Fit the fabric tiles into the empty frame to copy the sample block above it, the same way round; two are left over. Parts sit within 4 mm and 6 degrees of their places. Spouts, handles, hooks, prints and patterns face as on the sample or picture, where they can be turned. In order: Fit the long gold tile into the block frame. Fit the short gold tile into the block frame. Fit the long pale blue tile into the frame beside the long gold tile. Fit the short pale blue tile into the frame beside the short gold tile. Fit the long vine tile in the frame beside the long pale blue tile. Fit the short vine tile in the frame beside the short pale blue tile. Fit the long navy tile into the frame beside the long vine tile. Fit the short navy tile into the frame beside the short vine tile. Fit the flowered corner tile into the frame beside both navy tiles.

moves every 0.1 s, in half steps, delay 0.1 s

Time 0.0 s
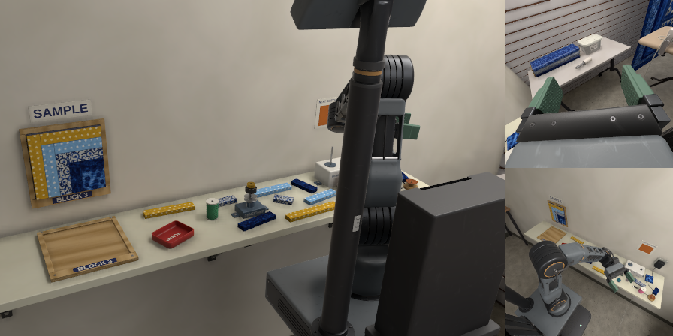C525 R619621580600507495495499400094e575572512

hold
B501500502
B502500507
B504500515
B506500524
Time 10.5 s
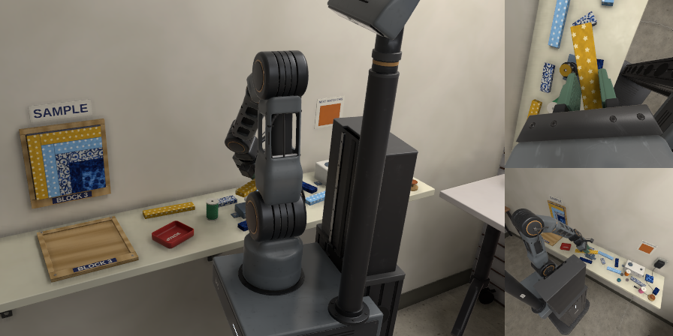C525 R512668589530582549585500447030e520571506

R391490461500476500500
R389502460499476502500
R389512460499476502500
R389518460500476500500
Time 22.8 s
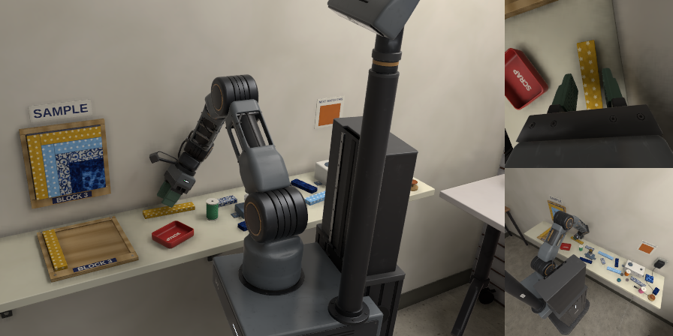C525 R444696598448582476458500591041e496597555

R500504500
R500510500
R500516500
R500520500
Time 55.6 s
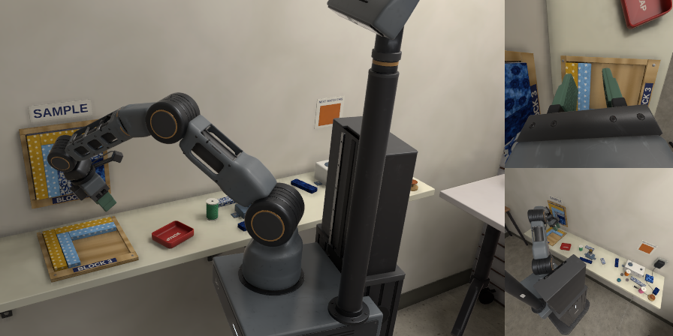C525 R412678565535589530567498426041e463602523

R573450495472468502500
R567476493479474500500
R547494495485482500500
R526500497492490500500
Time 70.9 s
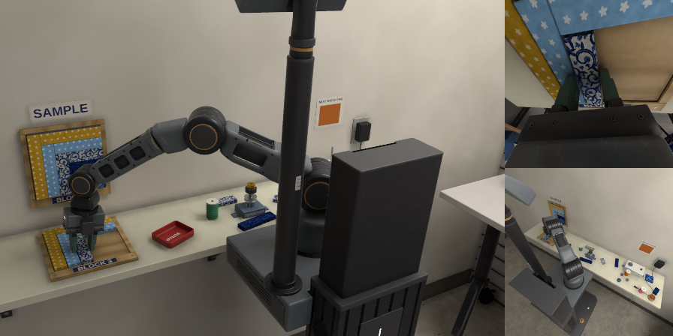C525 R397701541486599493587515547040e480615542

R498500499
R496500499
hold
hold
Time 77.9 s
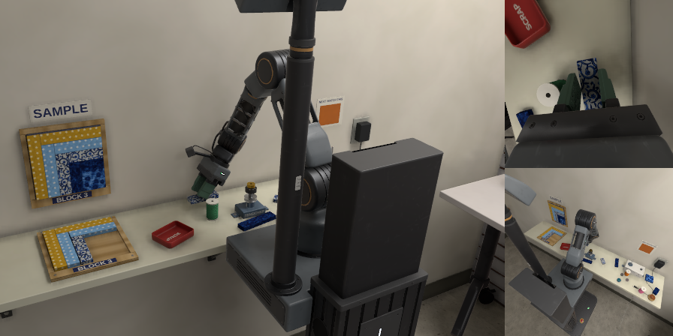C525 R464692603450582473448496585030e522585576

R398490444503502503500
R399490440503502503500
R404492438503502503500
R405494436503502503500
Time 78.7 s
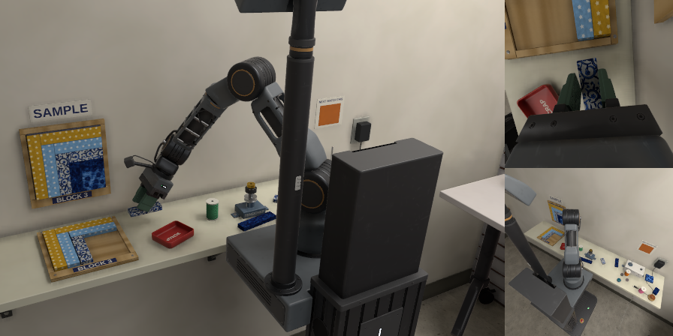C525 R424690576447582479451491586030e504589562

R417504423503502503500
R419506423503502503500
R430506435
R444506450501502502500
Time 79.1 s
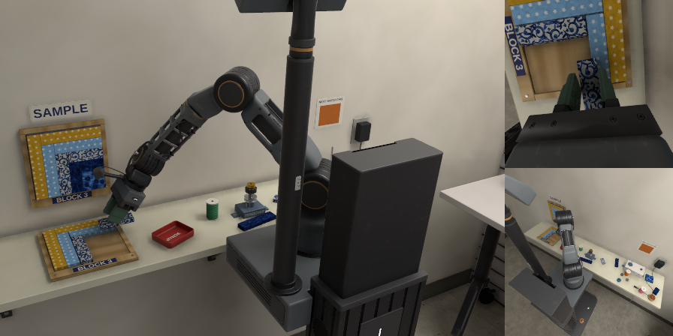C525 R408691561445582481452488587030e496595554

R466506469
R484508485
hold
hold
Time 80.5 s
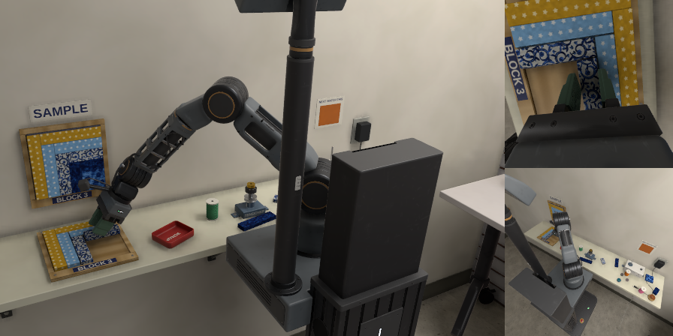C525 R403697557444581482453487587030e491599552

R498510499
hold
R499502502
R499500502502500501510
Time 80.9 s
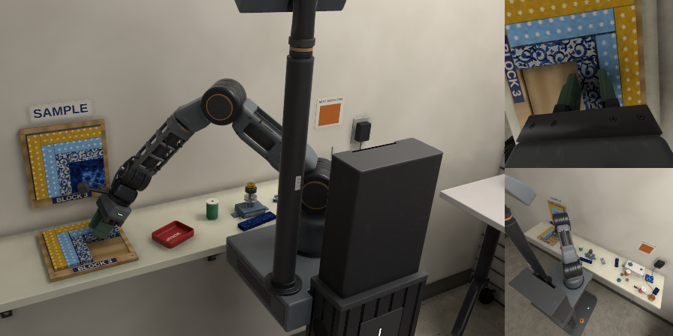C525 R403699557444581482453487587030e490600553

R499500502500500500505
R500500500500500500500
hold
hold
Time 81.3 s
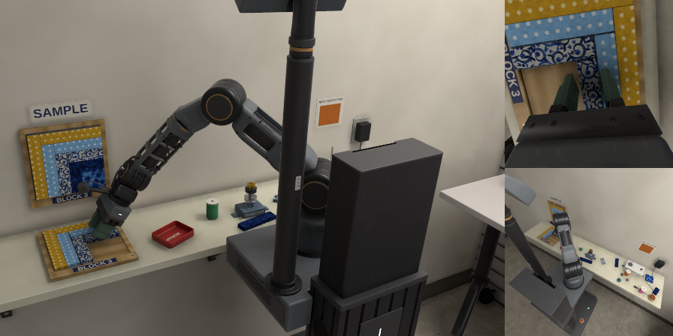C525 R402699557444581482453486587039e490601553

hold
R499500502
R499500504
R499500504
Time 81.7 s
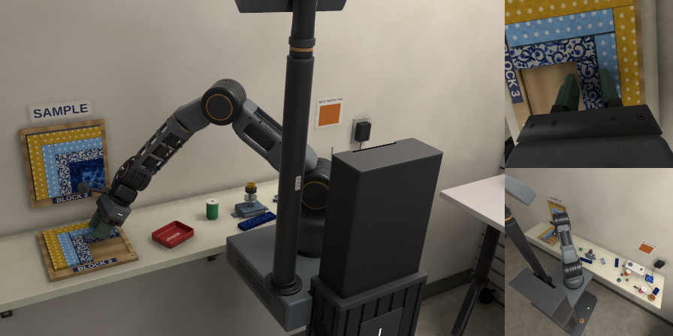C525 R402699558444581482453486587035e490601553

hold
hold
R500488500
R504474501500502500506
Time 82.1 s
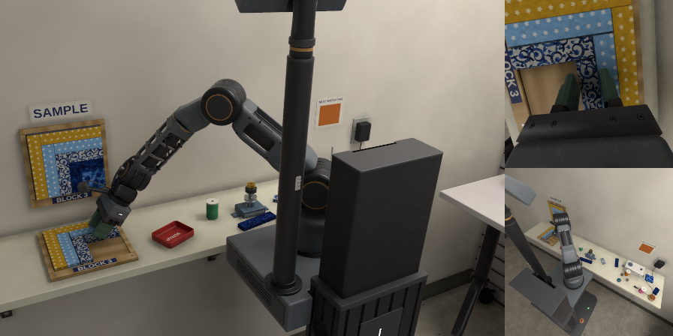C525 R402699558444581482453486587035e490601553

R521462513500508500500
R543462532498514501500
R567468549498518501500
R584476561498520499500
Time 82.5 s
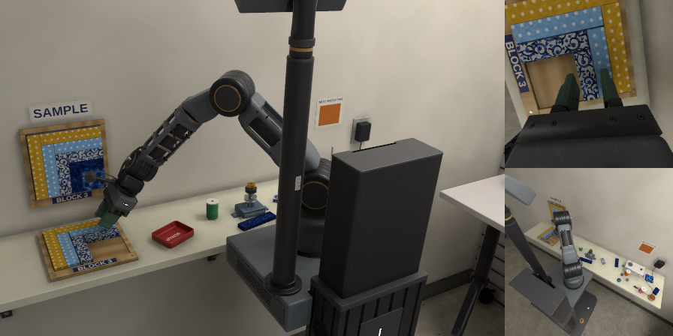C525 R410691564442581486461487591035e498592554

R592480563498522499500
R594484564498522499500
R595486564498522499500
R595486564498524499500
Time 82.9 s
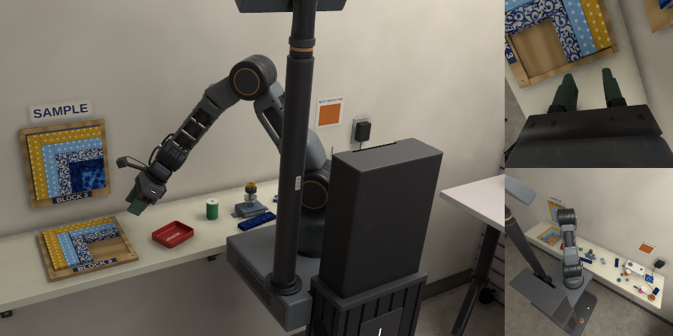C525 R427687575441580493473488596041e507586556

R595486564498524499500
R595486566498522499500
R593488566496522499500
R593488566496524499500
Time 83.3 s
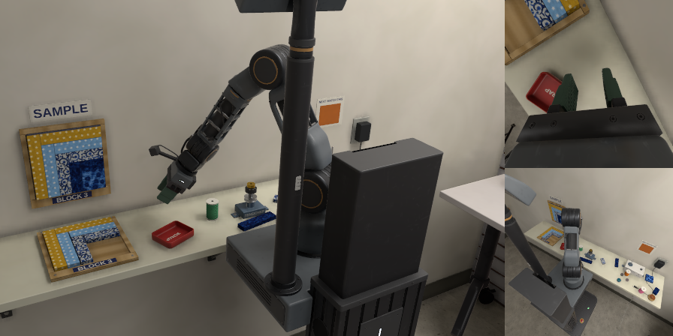C525 R450684590440580502491491599041e523578559

R595488564498524499500
R597486565498522499500
R595488564498522499500
R595488566498524499500
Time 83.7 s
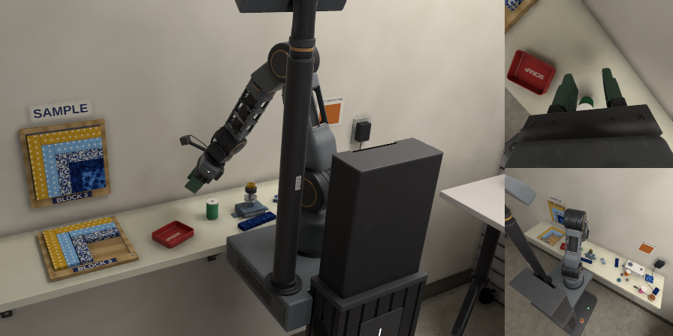C525 R470681603441580511508492599041e534575558

R595490564498524499500
R597492565498522499500
R598500563498522499500
R600506562498524499500
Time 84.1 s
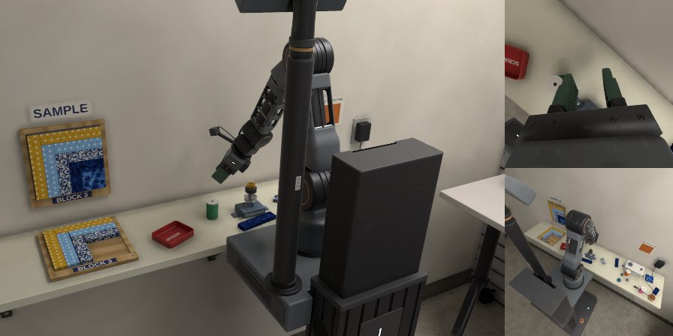C525 R490679615443580519524494597041e541573559

R601512560498524499500
R602516558498522499500
R601518560496522499500
R601518560496524499500
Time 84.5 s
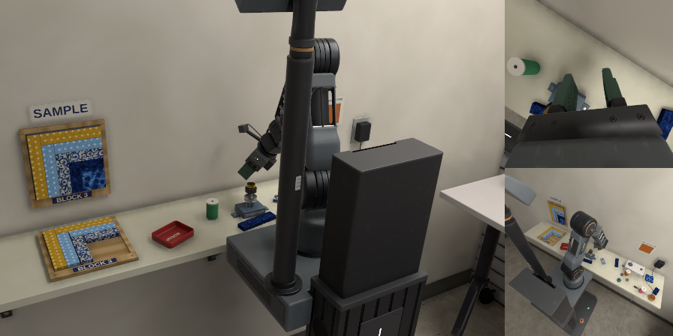C525 R511682627447581526539496592041e546575564

R599518559498524499500
R600518557498522499500
R601520560498522499500
R603522560498524499500
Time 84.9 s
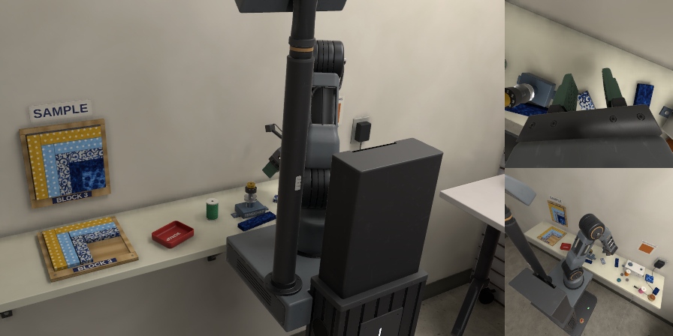C525 R531686638452581533554498584041e552578572

R600524557498524499500
R598526557498522499500
R578530546498520499500
R555532531498516499500
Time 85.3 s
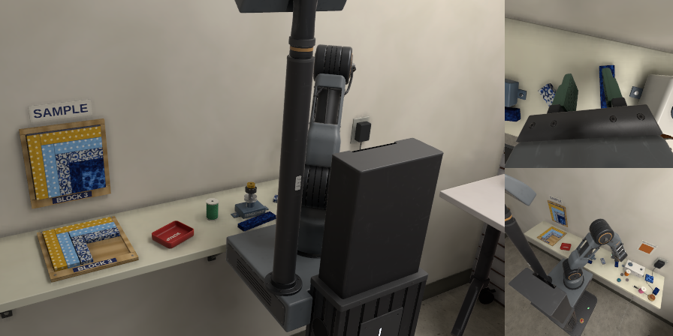C525 R551691649457581539566499575041e560583581

R529528515499510498500
R511520505501506498500
R499512502
hold
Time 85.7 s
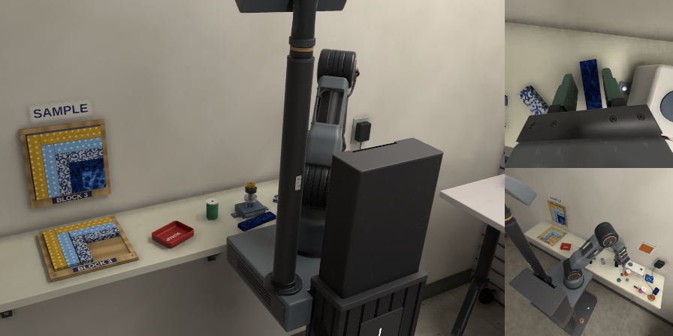C525 R554695651459582541570499572041e562585584

hold
hold
R500504500
R500508500
R500514500
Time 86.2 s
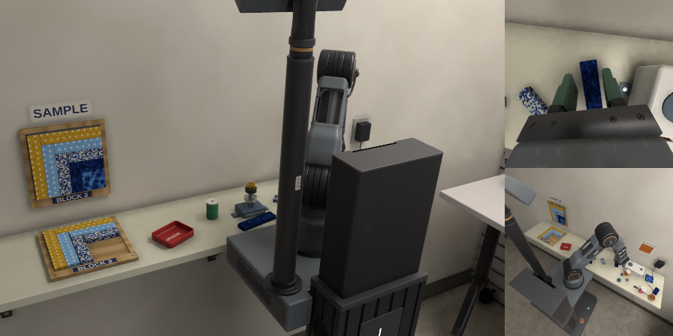C525 R554696651459582541570499572041e562586585

R501518498
R501518498
R500516500
R500510500
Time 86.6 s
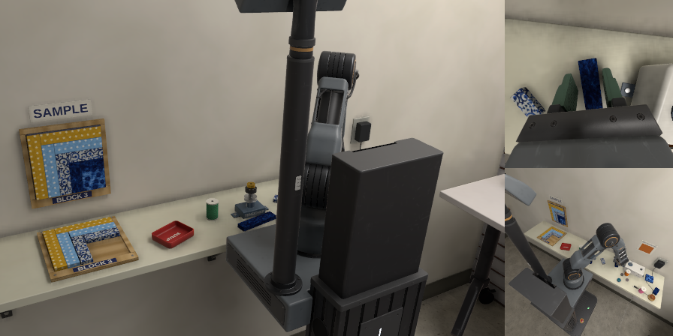C525 R554699651459582541570499572041e563587587

R500506500
hold
hold
hold
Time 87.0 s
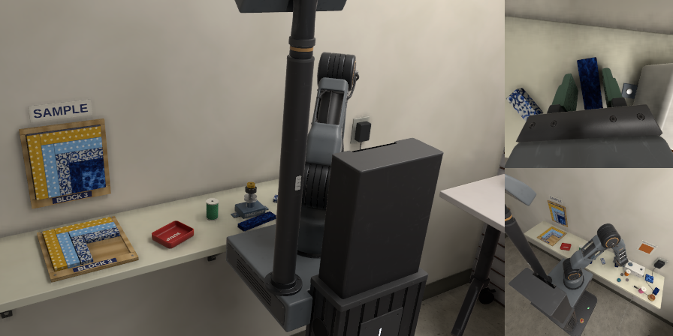C525 R554701651459582541570499572041e563588588

R500500500500500500487
hold
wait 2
R500500500500500500496
hold
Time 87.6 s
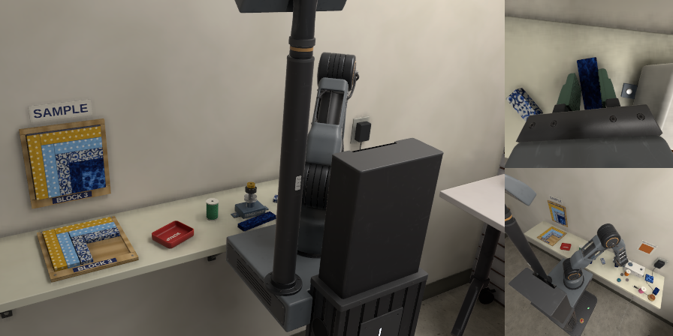C525 R554701651459582541570499572030e563588588

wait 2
R500484500500500500506
R498468499500498500500
R490448493499486502500
R476438484501472502500
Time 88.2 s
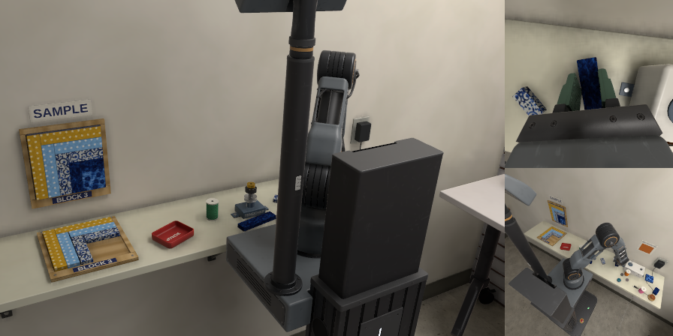C525 R554695650458582539567499574030e562585584

R448440465501462502500
R421450445502454501500
R407460434502452501500
R406466432501452502500
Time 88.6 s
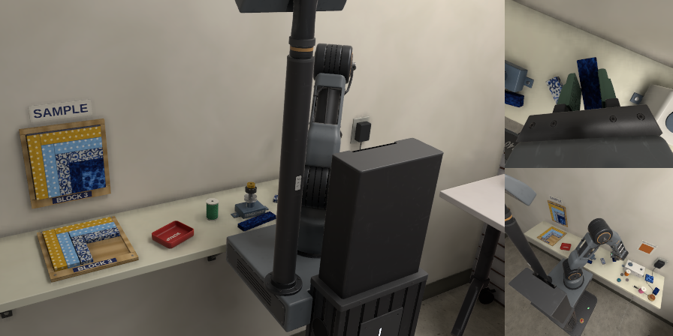C525 R539684641448581526542498591030e556579575

R404470431501450502500
R404470431503450503500
R402472431503450503500
R402472429501450504500
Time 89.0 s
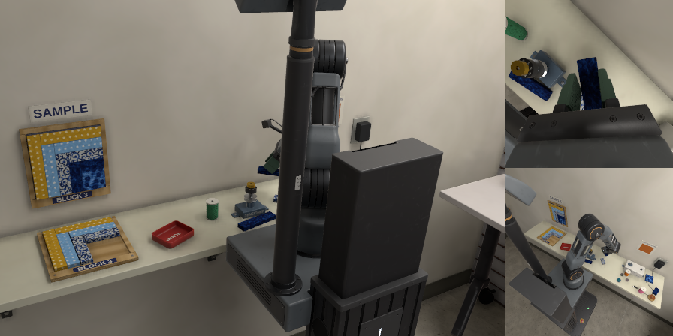C525 R519678627441580508508496600030e550575567

R404474429501450502500
R406474430501452502500
R404476429501450502500
R404478429501450502500
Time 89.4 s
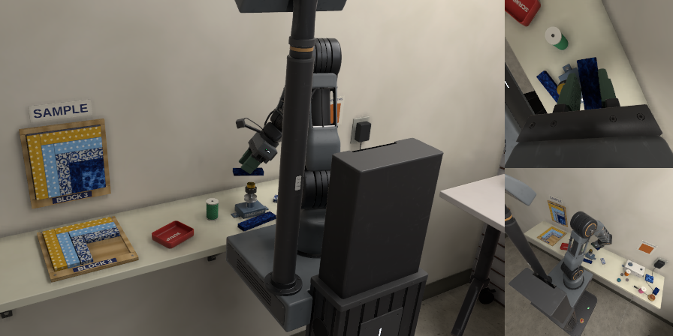C525 R502673614441580490477495597030e546574562

R404488429503452505500
R405496427503452505500
R407506426501452502500
R408512424501450502500
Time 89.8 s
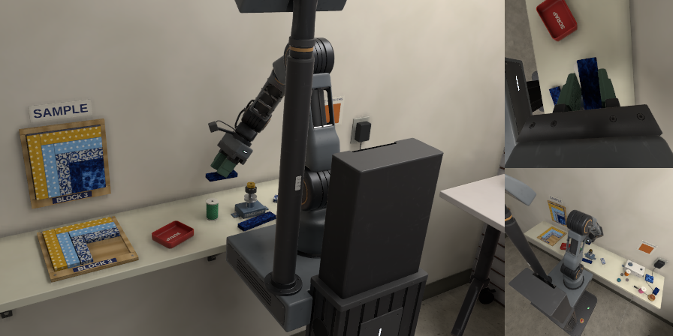C525 R483671599446579471445493583030e540574560

R408518424501450502500
R410520425501450502500
R410520425501452502500
R412520425501452504500
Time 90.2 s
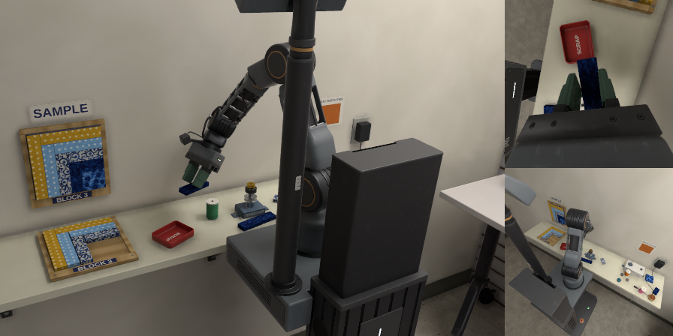C525 R464674584459580455419492559030e529577562

R412520423501452504500
R412520425503452503500
R412520425503452503500
R412522425501450502500
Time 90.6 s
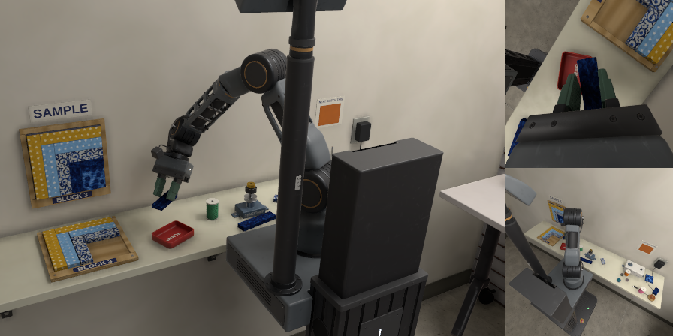C525 R446678569476580445404490528030e515583563

R414524426501452502500
R414524426501452502500
R415524428501452502500
R416524431501452504500
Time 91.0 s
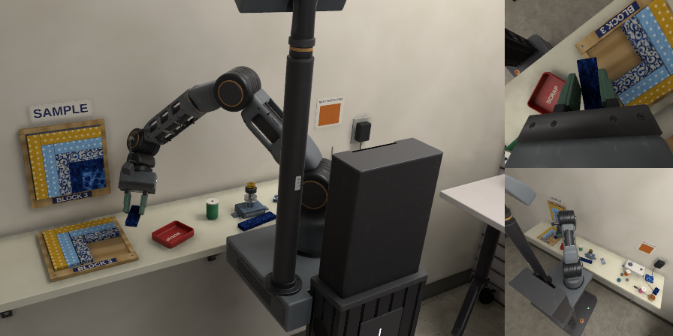C525 R428683554495581441401489493030e498594560

R422526435501456504500
R429526439501460502500
R449528455501468502500
R465530471499474502500
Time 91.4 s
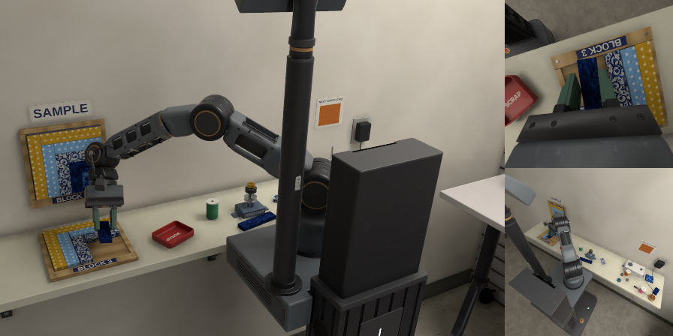C525 R411689540514582444409488460030e481616553

R483526487499484502500
R495520496500490500500
R502510501
hold
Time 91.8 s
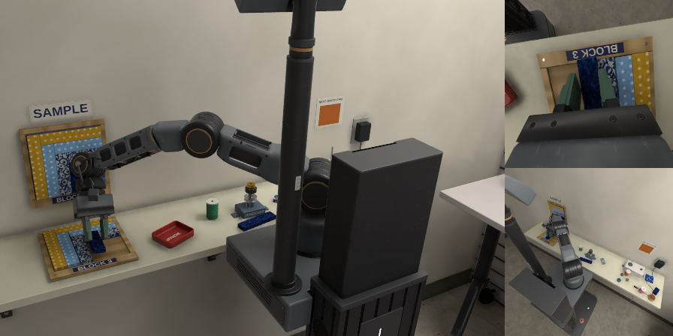C525 R409693539518582445413488452030e477623552

R500500500
hold
R500502500
R499508502
R499514502501500502500
R499518502
